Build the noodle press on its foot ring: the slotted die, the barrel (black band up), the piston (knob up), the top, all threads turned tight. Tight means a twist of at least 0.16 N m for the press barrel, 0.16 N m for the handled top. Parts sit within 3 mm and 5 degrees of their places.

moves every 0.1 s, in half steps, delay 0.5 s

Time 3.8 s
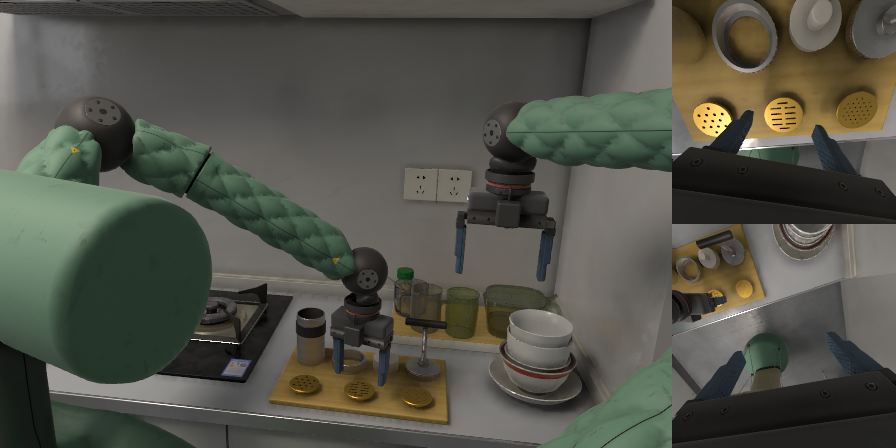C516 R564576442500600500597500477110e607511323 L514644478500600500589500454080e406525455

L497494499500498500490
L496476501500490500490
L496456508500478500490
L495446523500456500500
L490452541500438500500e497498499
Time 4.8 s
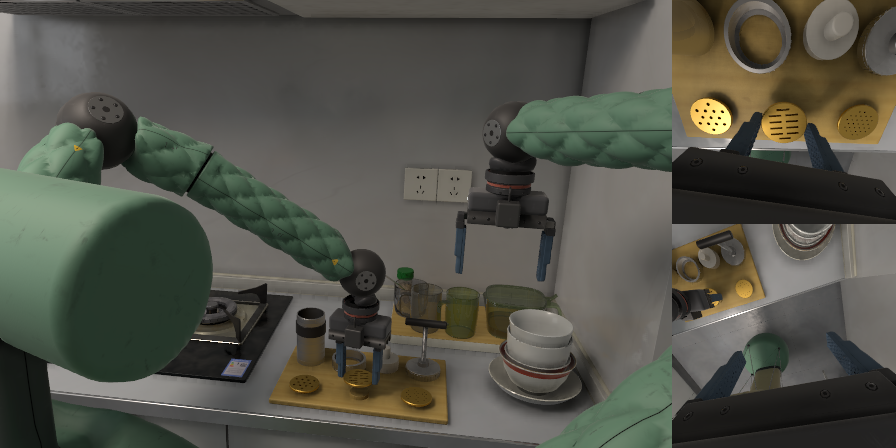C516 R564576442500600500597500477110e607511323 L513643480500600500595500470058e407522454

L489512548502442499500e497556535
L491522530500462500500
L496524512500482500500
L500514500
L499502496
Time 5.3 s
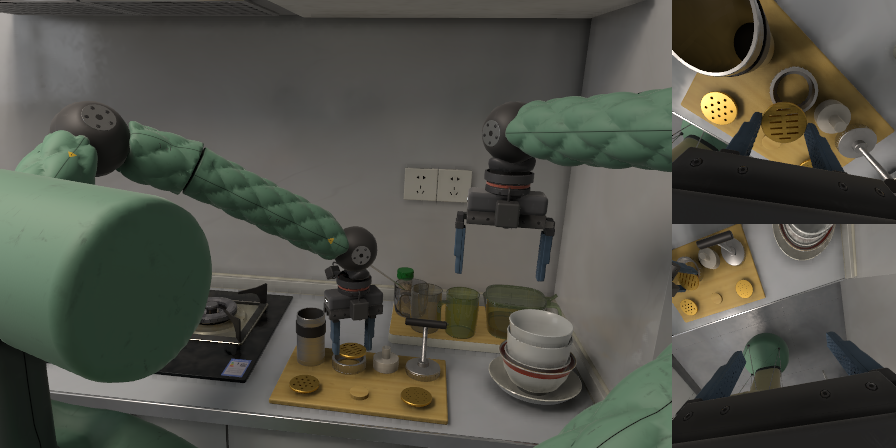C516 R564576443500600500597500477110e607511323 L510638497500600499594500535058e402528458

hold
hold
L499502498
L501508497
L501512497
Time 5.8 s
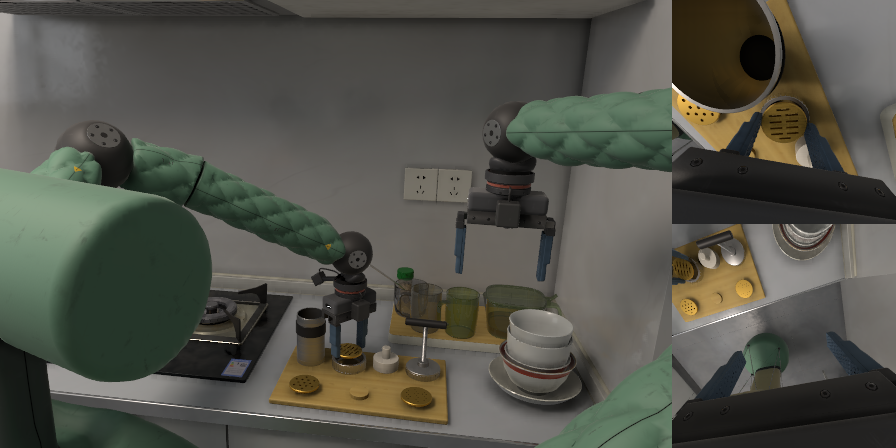C516 R564576442500600500597500477110e607511323 L509644504500600500579500562058e402534462

L499510498
L497504499
hold
hold
L497498499500500500511
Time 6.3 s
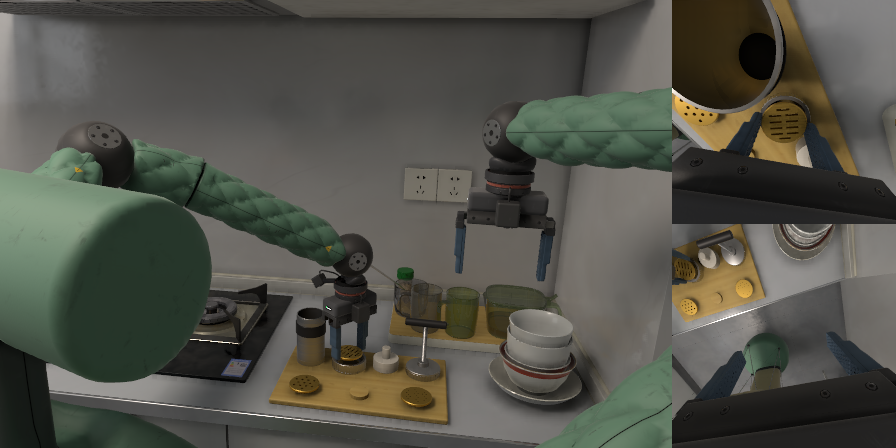C516 R564576442500600500597500477110e607511323 L510645504500600500579500562058e402535462

L497498499
hold
hold
L497492499
L497474499500496500500
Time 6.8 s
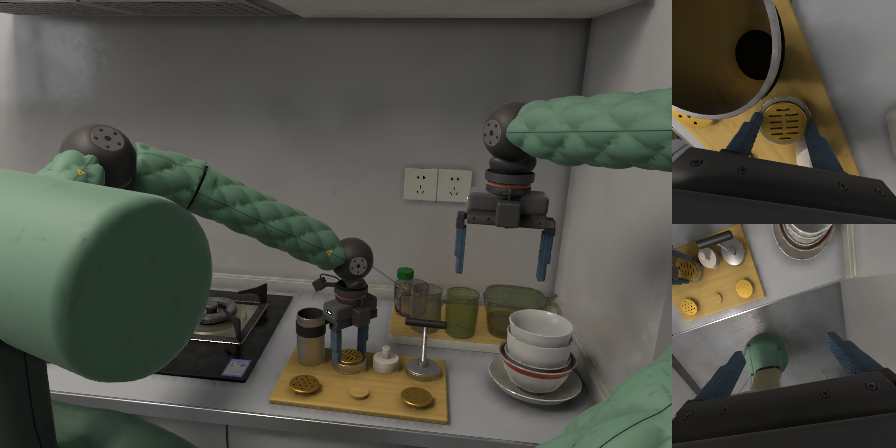C516 R564576442500600500597500477110e607511323 L510647504500600500579500562058e403536463

L496450499500494500500
L491424499501488497500
L485410501502482499500
L474402504500476500500
L461404511498474501512
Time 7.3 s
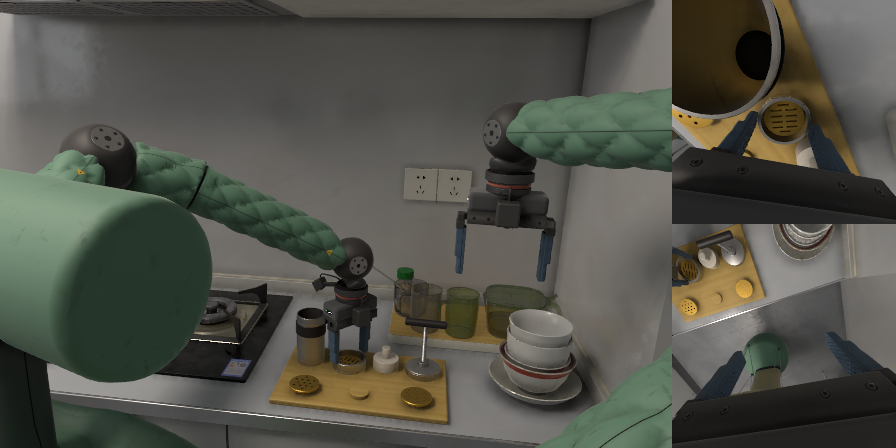C516 R564576442500600500597500477110e607511323 L510646504500600500579500562069e403536463

L442418517500476500500
L429434520500476500500e439498501
L427466520500478500500e437516513
L433496520500482500500e456518513
L460518511500490500500e484516509
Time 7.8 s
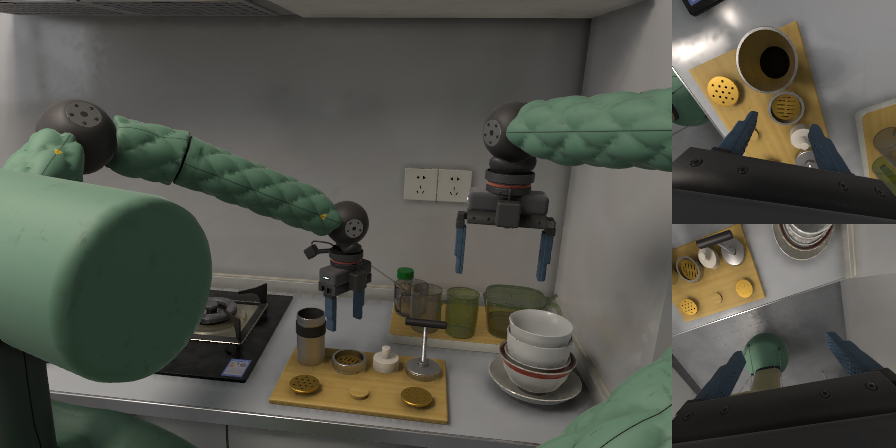C516 R564576442500600500597500477110e607511323 L506625505500600500568500573069e397526457

L485526501500496500500
L497518497
L497504499
hold
hold
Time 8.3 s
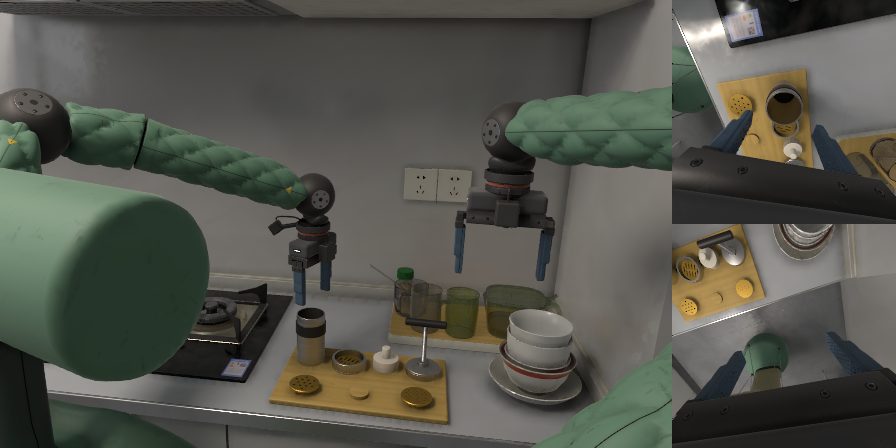C516 R564576443500600500597500477110e607511323 L489616510501600500553500585081e381522455

hold
L497518499
L500536500e509542528
L498538501e502550533
L496528501500500500500e501544527
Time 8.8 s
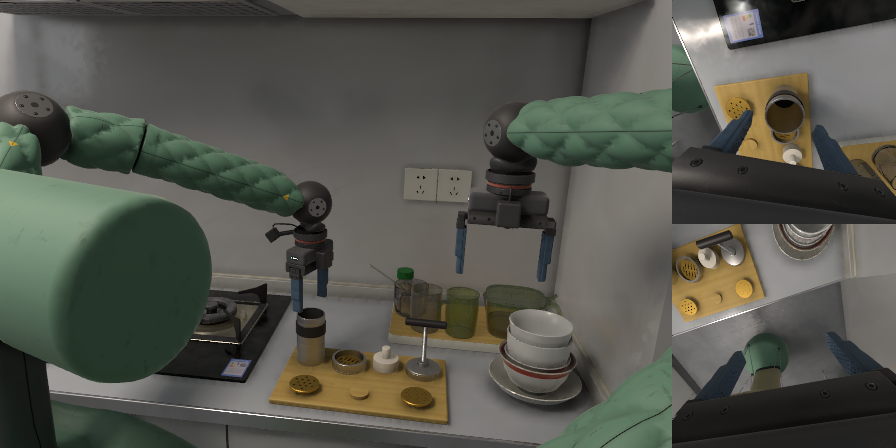C516 R564576442500600500597500477110e607512323 L489619510500600500552500585081e380523456

L497516497e506530519
L499508496
L499502496
hold
hold
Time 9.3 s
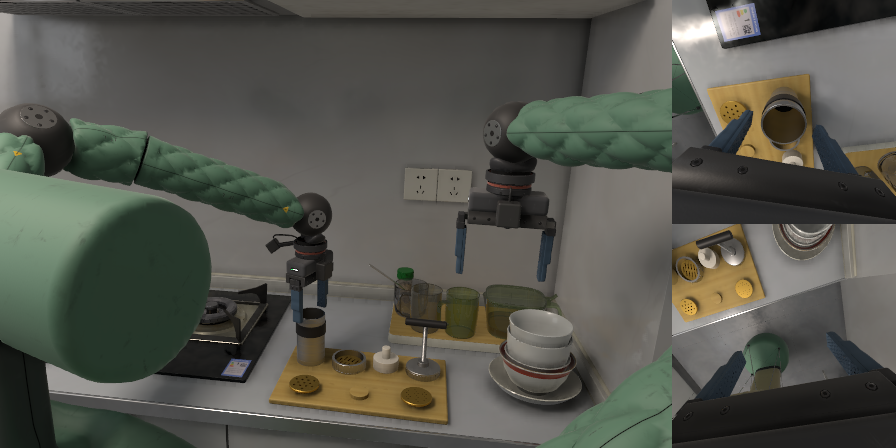C516 R564576443500600500597500477110e607512323 L488626511500600500552500585081e379528459

L497498499500500500460
L497498499500500500460
L497498499500500500460
L497496499500500500460
L497496499500500500490
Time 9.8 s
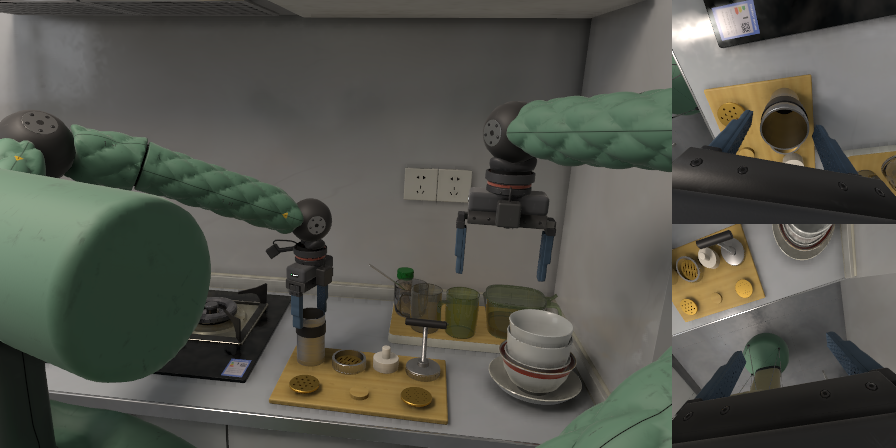C516 R564576442500600500597500477110e607512323 L489628510500600500552500585081e379531460

L497496499500500500490
L499486498500500500490
L499466498500498500500
L513446494500494500500
L532436487502490499500
L554444480502486499500
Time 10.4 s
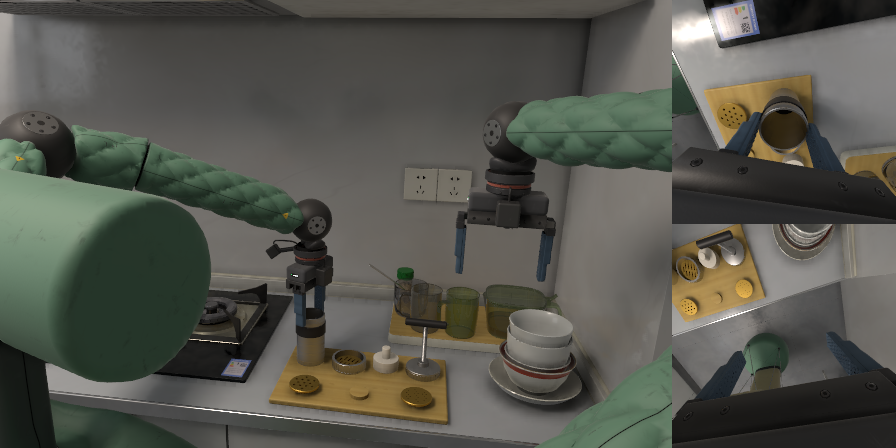C516 R564576442500600500597500477110e607511323 L489629511500600500552500585060e379531461

L572464476500486500500
L575488477500486500500
L563506479499488498500
L537518485499492498500
L515522493
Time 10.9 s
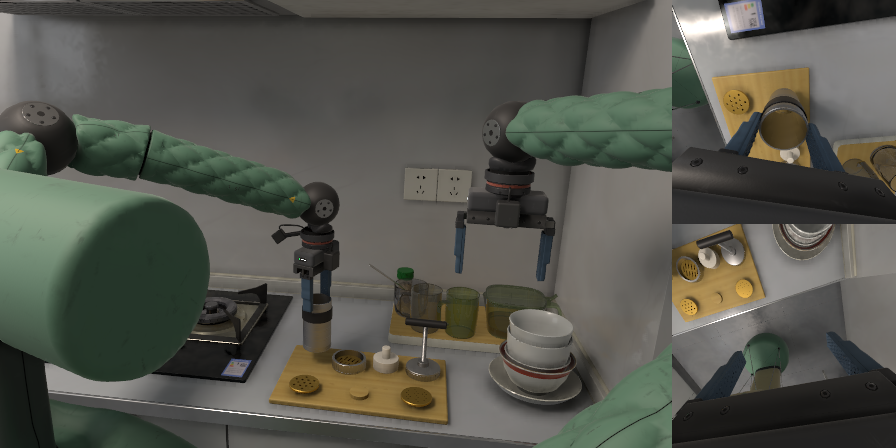C516 R564576442500600500597500477110e607512323 L494618509500600500547500588060e381527458

L501518497502498499500
hold
L497498497500500500500
hold
hold
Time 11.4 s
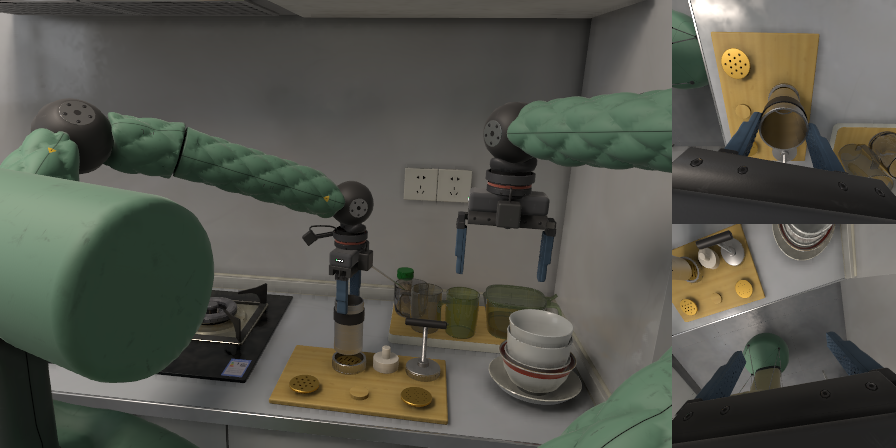C516 R564576443500600500597500477110e607511323 L509619504500600499538501593060e395526457

L499500498
L499504496
L499508496
L497508499
L497510499
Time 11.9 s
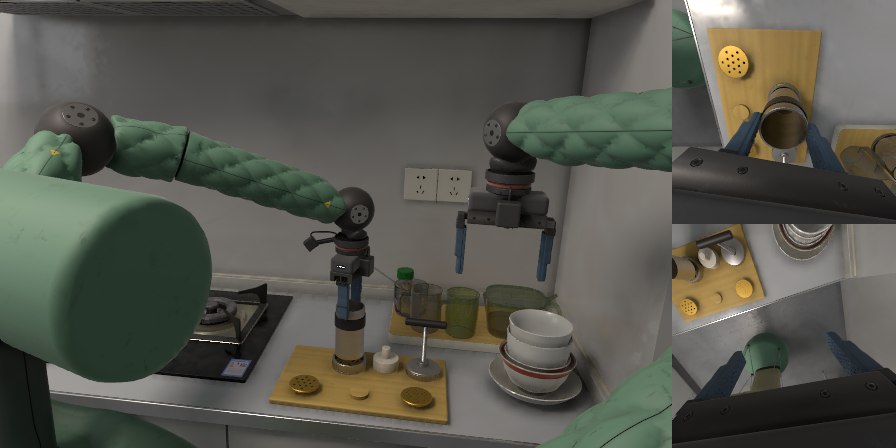C516 R564576442500600500597500477110e607511323 L509621504500600500538500593060e397527458

L497508499
L497508497
hold
hold
L497498499
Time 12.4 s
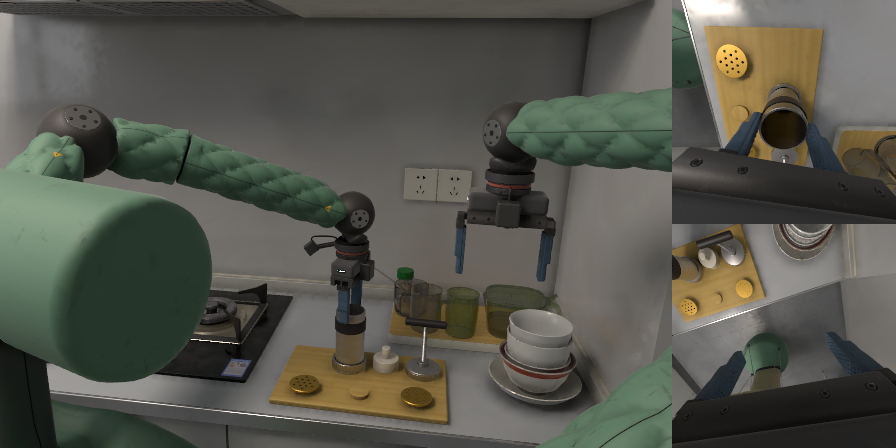C516 R564576442500600500597500477110e607511323 L510623504500600500538500593060e397528458

L497492499
L497490499
hold
L495494497
L496498499
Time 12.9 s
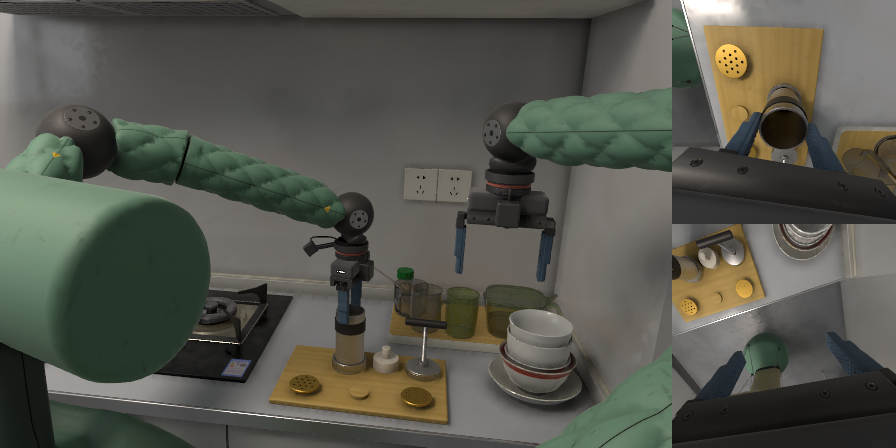C516 R564576442500600500597500477110e607511323 L509623504500600500538500593060e397528459

L497506499
L497510499
L497506499
hold
hold
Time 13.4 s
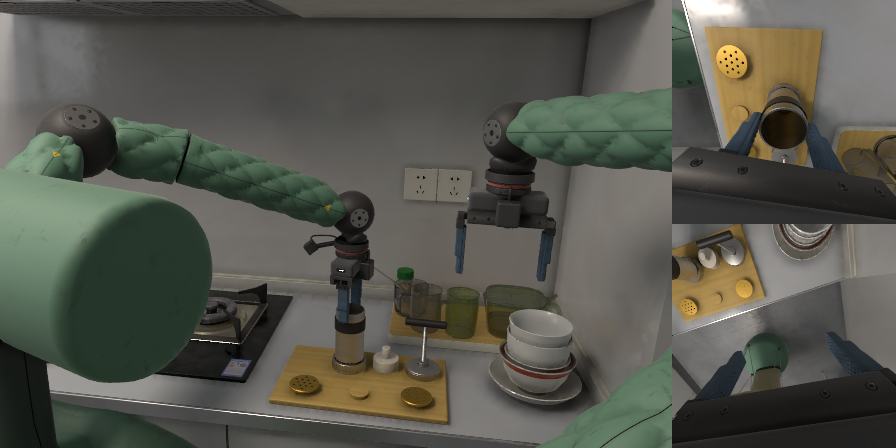C516 R564576442500600500597500477110e607511323 L509623504500600500538500593060e397528458

hold
L497504499500550500500
L497506499500598500500e494552532
L497508499500616500500
L497510499499618498500
L497510499499620498500e492562532
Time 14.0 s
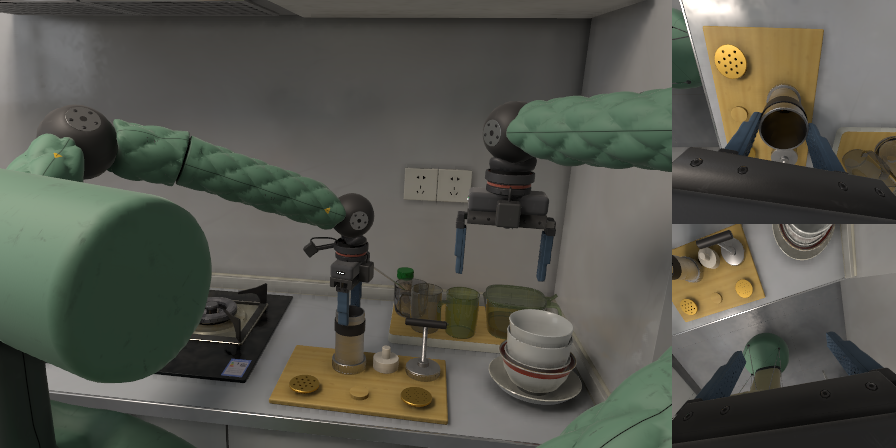C516 R564576442500600500597500477110e607511323 L509624504500600500538500593060e397528459

L497510499500616500500e496556527
L497510497500616500500e496558527
L497510497500618500500e496558527
L497510497500618500500e500556525
L495510497500618500500e501554523
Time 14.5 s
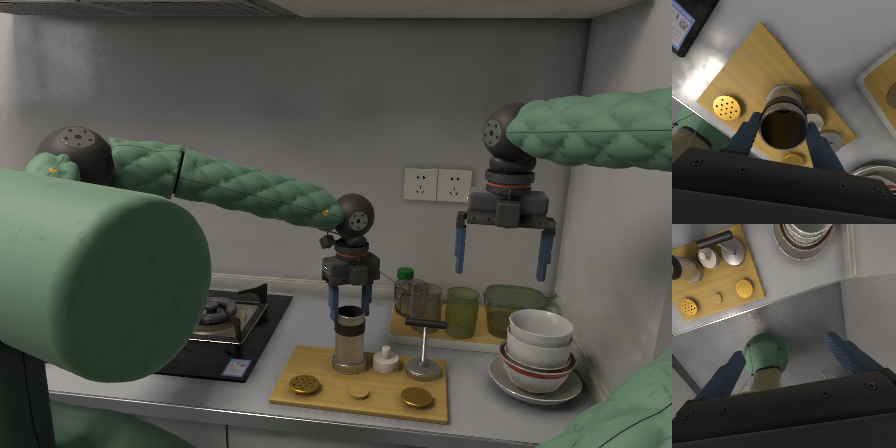C516 R564576442500600500597500477110e607511323 L510624504500600500595500530060e393537464

L495510497500616500500e503550520
L495510497500618500500e502550518
L496510499500618500500e504550518
L496510499500616500500e506548517
L496510499500618500500e505544515
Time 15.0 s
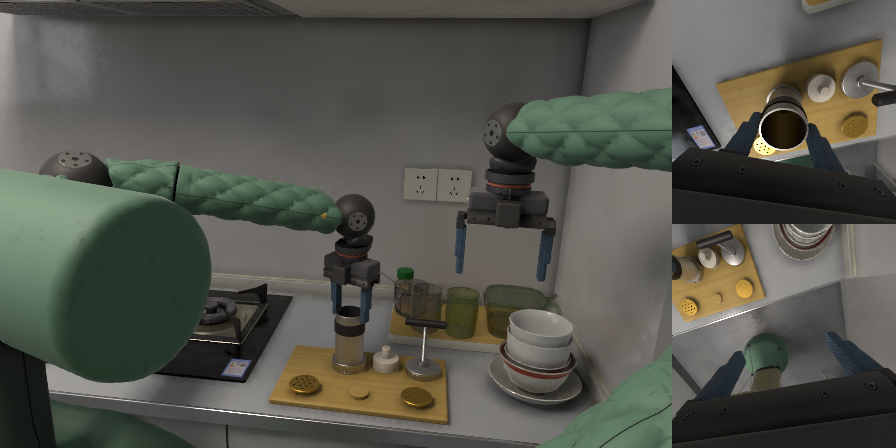C516 R564576442500600500597500477110e607511323 L510624504500600500573500432060e389548469

L496510499500618500500e504542513
L496510499500616500500
L496510499500618500500
L496510499500618500500
L496510499500614500500e506540511
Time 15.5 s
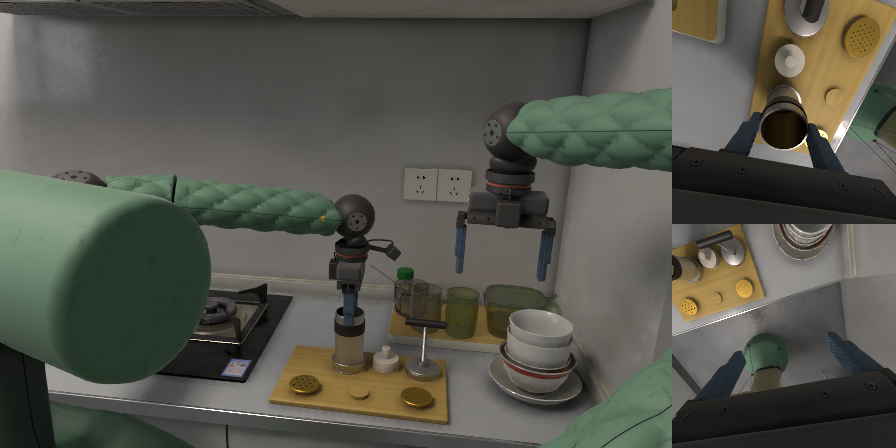C516 R564575442500600500597500477110e607511323 L510624504500600500475500403060e387557473

L496510499500612500500e507532508
L496506499500610500500e509530508
L496502501500608500512
L498502501500578500500
L497500499500534500500
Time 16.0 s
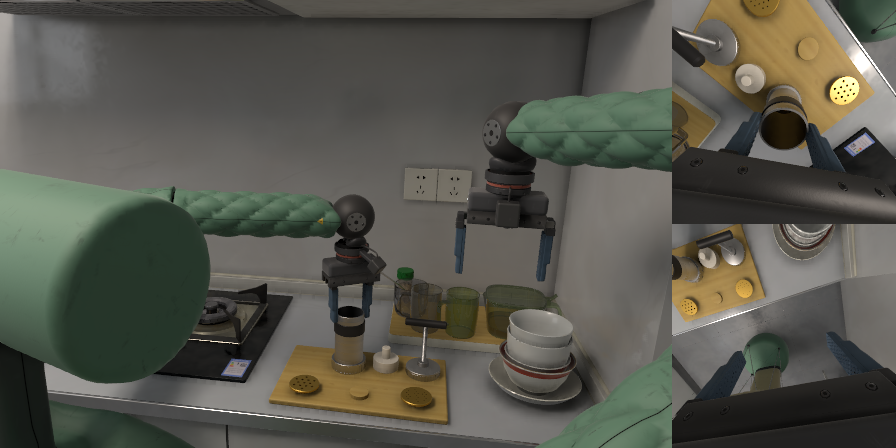C516 R564576442500600500597500477110e607511323 L510624504500600500403500475060e386565475

hold
hold
hold
hold
hold
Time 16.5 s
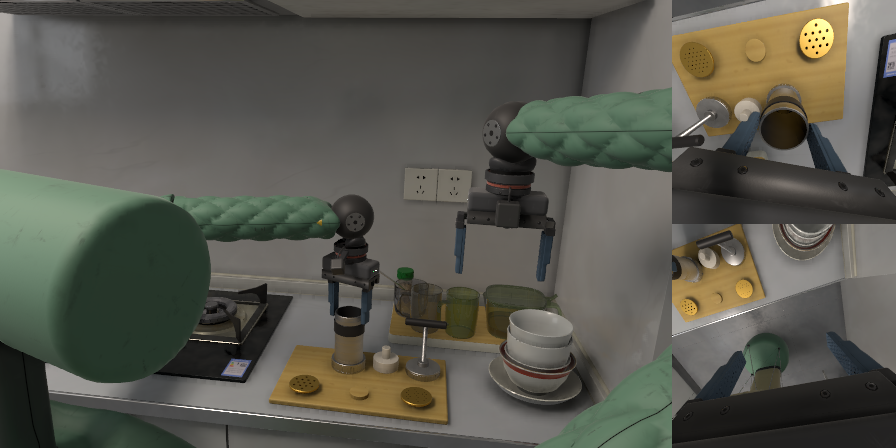C516 R564576443500600500597500477110e607511323 L509625504500600500416500555072e385570477

L497498499500456500500
L497498499500410500500e509488497
L497496499500392500500
L497496499500392500500
L497498499500386500500e513484496
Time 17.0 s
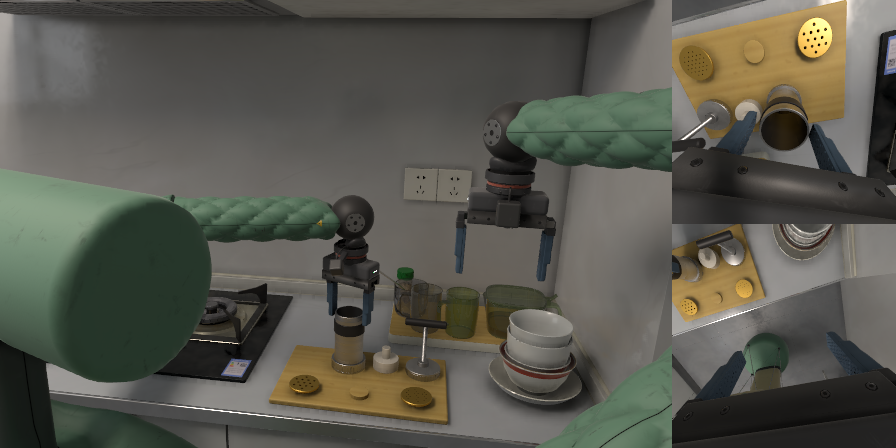C516 R564576442500600500597500477110e607511323 L509625504500600500417500556072e385570477

L498496501500386500500
L498494501500386500500
L497498499500386500500e515482495
L497496499502384499500
L497496497502384499500
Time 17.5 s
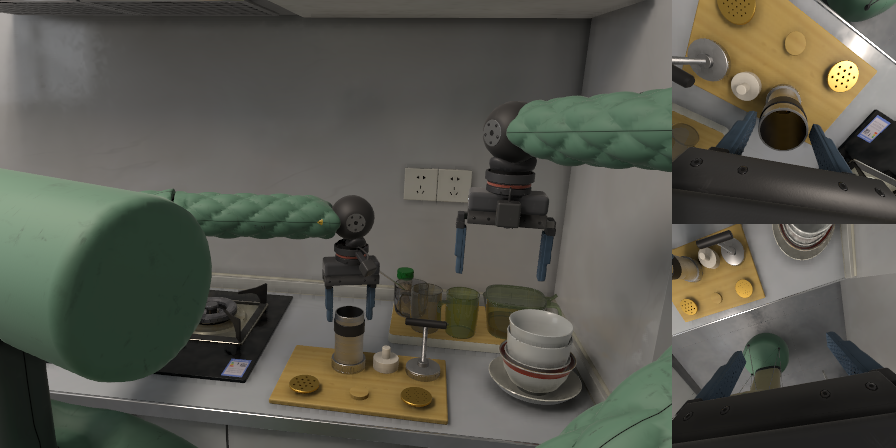C516 R564576442500600500597500477110e607511323 L509625504500600500403500477072e386566476

L497498497500386500500e515480493
L497496499499386498500
L497496499500384500500
L497496499500384500500e520474489
L499498498500382500500
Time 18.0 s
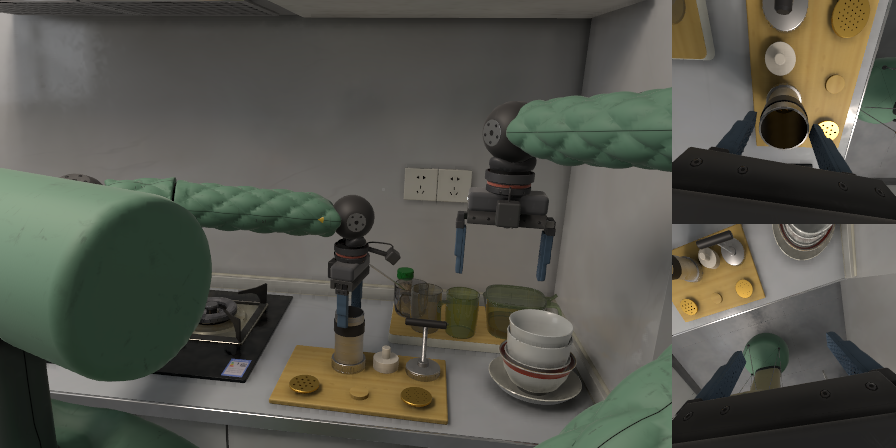C516 R564576442500600500597500477110e607511323 L509625504500600500473500404072e387558473

L499496498500384500500
L497496499500384500500e523472488
L497494499500384500500
L497496499500386500500
L497498499500384500500e530468482
